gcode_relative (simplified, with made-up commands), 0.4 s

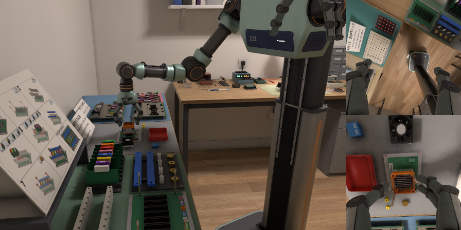R 549 -374 73, 0 0 -100, 92 -39 0, 60, tips 0 -39 145, 12 38 147, -12 38 147. L 411 363 495, 0 0 -100, 0 -100 0, 126, tips 0 75 145, 12 -74 147, -12 -74 147. Base. Camera 948 782 526, -45 -83 -33, -88 48 0

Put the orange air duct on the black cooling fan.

T1 G91 G1 X-0.3 Y-0.8 Z-2.8 A0.0 B0.0 C0.0 S58.2
T1 M100 (thumb) 0.0 2.7 0.0
T1 M100 (index) 0.0 -2.7 0.0
T1 M100 (middle) 0.0 -2.7 0.0
